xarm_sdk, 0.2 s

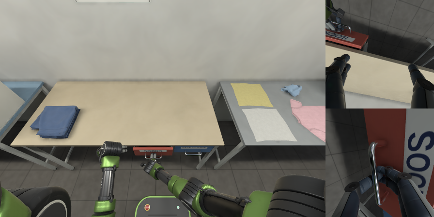R 461 70 660, 80 1 -60, 60 0 80, 0, tips 0 -2 142, 12 1 144, -12 1 144. L 415 307 881, 38 0 -93, -16 98 -7, 126, tips 0 75 145, 12 -74 146, -12 -74 146. Base. Head 0 52. Camera 108 1 1697, 62 0 -78, 0 -100 0
right.set_servo_cartesian([461.2, 69.7, 660.0, 127.1, 0.0, 90.4])
right.set_gripper_position(0)
right.move_thumb(0.0, -1.8, 142.1)
right.move_index(11.5, 0.6, 144.3)
right.move_middle(-11.5, 0.8, 144.0)
left.set_servo_cartesian([414.9, 306.6, 881.2, -175.5, 21.9, -168.9])
left.set_gripper_position(850)
left.move_thumb(0.0, 75.0, 145.3)
left.move_index(11.5, -73.9, 146.2)
left.move_middle(-11.5, -74.2, 146.2)
base.move(0.0, 0.0, 0.0)
head.move(0.0, 51.6)

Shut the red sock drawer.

right.set_servo_cartesian([466.9, 70.3, 660.2, 127.3, 0.0, 90.4])
right.set_gripper_position(3)
right.move_thumb(0.0, 18.1, 129.4)
right.move_index(11.5, -14.8, 135.5)
right.move_middle(-11.5, -13.7, 135.8)
left.set_servo_cartesian([414.9, 306.5, 881.4, -175.6, 21.9, -168.9])
left.move_index(11.5, -73.8, 146.2)
base.move(-0.2, 0.0, 0.0)
head.move(0.2, 51.6)
